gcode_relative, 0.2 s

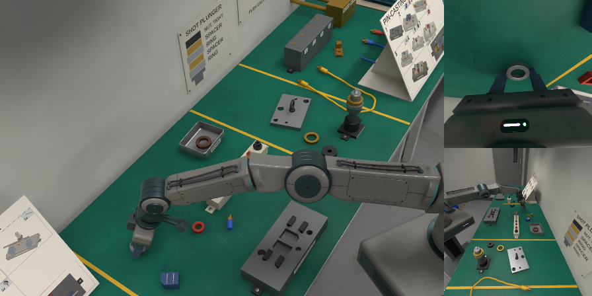R 445 712 16, 18 33 -93, -87 49 1, 49. Base. Camera -353 720 1117, 66 -23 -72, -40 -91 -8

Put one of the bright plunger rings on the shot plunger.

G91 G1 X0.1 Y0.4 Z-0.3 A0.0 B0.0 C0.0 S38.7
